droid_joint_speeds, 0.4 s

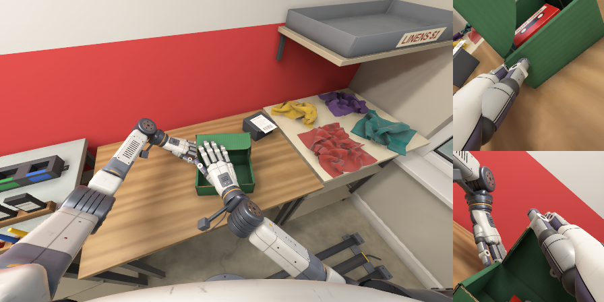R joints 2 16 -48 122 -37 -43 46, 467 33 867, 64 25 -72, 67 27 69, 29, tips 56 104 74, 26 143 96, 4 153 102, -18 145 98, -40 123 84. L joints 45 20 -33 52 81 -83 -85, 602 153 750, -2 -13 -99, 5 99 -14, 30, tips 56 -104 75, 26 -144 96, 5 -153 103, -18 -145 97, -40 -123 85. Torso joints 672. Base. Camera 126 -4 1379, 64 -3 -76, -5 -100 0

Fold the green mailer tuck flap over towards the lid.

[0.01, 0.01, -0.03, 0.06, 0.01, -0.06, -0.01, 0.70, 0.000, 0.000, 0.000, 0.000, 0.000, 0.000, 0.000, 0.000, 0.000, 0.000, 0.002, -0.003, -0.001, -0.008, 0.008, 0.00, 0.00, 0.00, 0.01, 0.00, 0.00, 0.00, 0.69, 0.000, 0.000, 0.000, -0.001, 0.003, 0.001, 0.000, 0.000, 0.000, 0.000, 0.000, 0.000, 0.000, 0.000, 0.000, 0.000, 0.000, 0.000, 0.000]
